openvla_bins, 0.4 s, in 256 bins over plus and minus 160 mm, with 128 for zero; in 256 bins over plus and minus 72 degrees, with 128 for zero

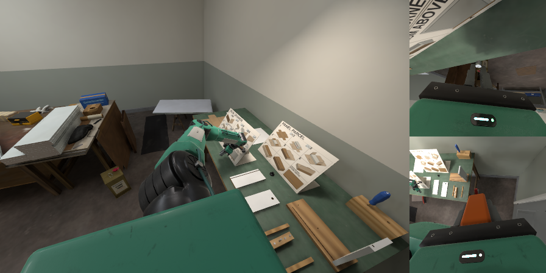R 354 233 -224, 40 43 81, 55 59 -59, 42. L 127 129 1045, -53 53 66, -36 57 -74, 13. Base. Head 72 37. Camera 807, 0 -79 -61

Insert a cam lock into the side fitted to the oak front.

128 126 127 128 128 128 75 128 126 127 128 128 128 16 128 128 128 128 128
